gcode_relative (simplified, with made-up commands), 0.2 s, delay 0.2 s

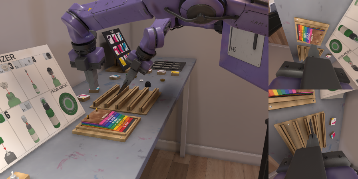R 468 -247 970, 46 -23 -86, 78 -36 51, 1. L 594 -35 1028, -13 -27 -96, 91 -42 0, 0. Base. Camera 553 752 1273, -11 -94 -32, -99 11 -1

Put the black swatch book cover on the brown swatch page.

T1 G91 G1 X19.3 Y30.4 Z-2.4 A-3.6 B-7.6 C0.6 S0.1
